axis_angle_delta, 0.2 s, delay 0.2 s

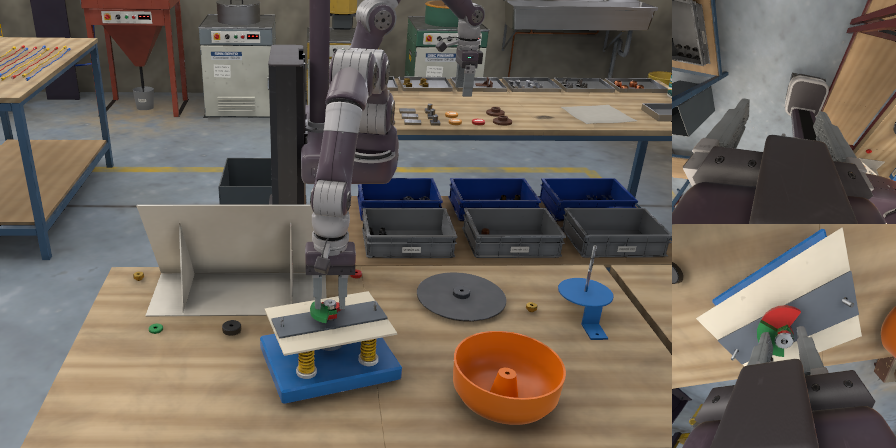R -52 -638 160, 1 0 -100, 100 -2 1, 37. L 399 300 333, 0 0 -100, 0 -100 0, 94. Base. Camera -105 -1801 914, 5 89 -45, 100 -4 2

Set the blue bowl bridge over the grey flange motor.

right position: 3.8 1.1 4.0; rotation: -0.19 0.01 0.98 5.0; gripper: 3.5
left position: 0.0 0.0 0.0
base: 0.0 0.0 0.0
